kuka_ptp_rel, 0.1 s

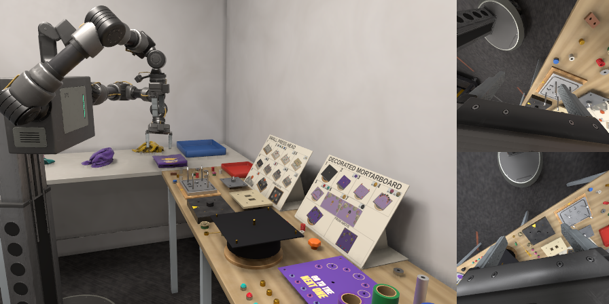R joints 135 -8 -108 87 -67 45 -173, 454 54 437, 0 0 -100, 0 100 0, 110. L joints 51 88 -55 117 -72 17 58, 359 455 202, 7 -41 -91, 89 43 -13, 110. Torso joints 824. Base. Camera 772 -1367 611, -2 97 -23, 100 2 1

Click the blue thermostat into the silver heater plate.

R: PTP_REL {A1 -0.11, A2 0.02, A3 -0.10, A4 -0.06, A5 0.03, A6 -0.05, A7 -0.09}
L: PTP_REL {A1 6.48, A2 -2.50, A3 -6.79, A4 -0.36, A5 -0.36, A6 -0.87, A7 -4.80}
